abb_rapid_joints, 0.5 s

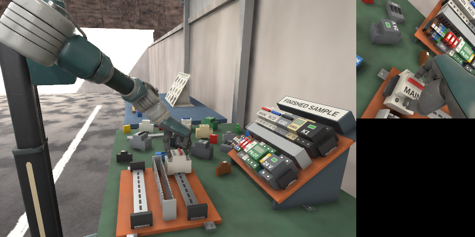R joints 39 92 -74 125 27 -44 75, 403 -352 82, 0 -1 -100, 99 -16 0, 26, tips 16 18 124, 16 72 125, 6 45 62, -10 42 56, -22 42 51. Torso joints 803. Base. Camera 153 -981 390, 35 90 -27, 93 -37 0
MoveAbsJ [38.5,91.5,-73.7,125.4,26.6,-43.7,75.2], vmax, fine, tool0;
g_MoveTo 26.0;
Set_thumb [15.8,17.8,124.3];
Set_index [15.8,72.2,125.1];
Set_middle [6.1,45.3,62.3];
Set_ring [-9.9,42.3,56.0];
Set_little [-21.8,41.9,50.8];
Set_torso [803.1];
Set_base [0.0,0.0,0.0];

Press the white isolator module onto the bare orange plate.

MoveAbsJ [36.5,89.4,-75.3,122.9,22.5,-42.6,77.6], vmax, fine, tool0;
g_MoveTo 10.8;
Set_thumb [16.2,35.2,121.3];
Set_index [17.5,55.3,121.1];
Set_middle [6.1,44.4,62.8];
Set_ring [-10.0,42.6,55.8];
Set_little [-21.3,41.4,51.1];
Set_base [-0.1,0.0,0.0];
